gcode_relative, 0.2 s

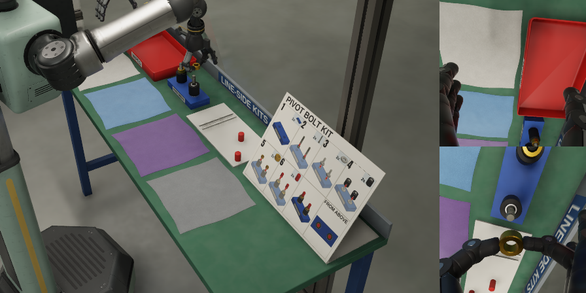R 623 -134 149, 0 1 -100, 99 16 0, 23, tips 0 -23 129, 23 85 143, 0 17 130, -23 78 145. L 597 302 221, -1 0 -100, 98 -20 -1, 126, tips 0 76 145, 23 -74 147, 0 -74 147, -23 -74 147. Base. Camera -494 -1448 1224, 52 56 -64, 73 -68 0

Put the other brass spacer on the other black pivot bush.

T1 G91 G1 X-0.2 Y4.3 Z-7.1 A0.0 B0.0 C0.0 S7.6
